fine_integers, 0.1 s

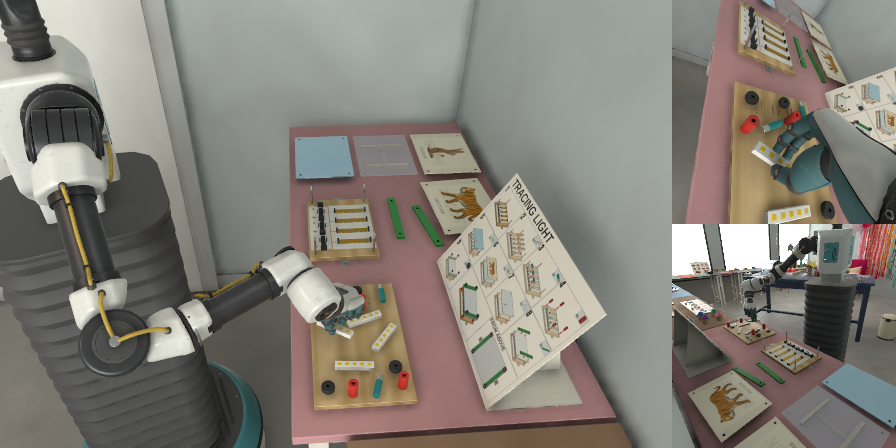R 399 -372 66, 2 1 -100, 77 64 3, 10, tips 15 33 124, 24 58 125, 6 57 125, -10 41 57, -21 40 52. Base. Camera 105 -1029 906, 32 71 -62, 91 -41 1
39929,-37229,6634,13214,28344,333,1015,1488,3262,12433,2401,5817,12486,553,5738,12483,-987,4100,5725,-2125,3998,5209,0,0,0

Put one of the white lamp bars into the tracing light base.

42422,-33141,8247,12143,28834,375,50,1786,6131,11247,2138,4555,11960,527,4476,11813,-999,4115,5703,-2105,4039,5172,1,1,3
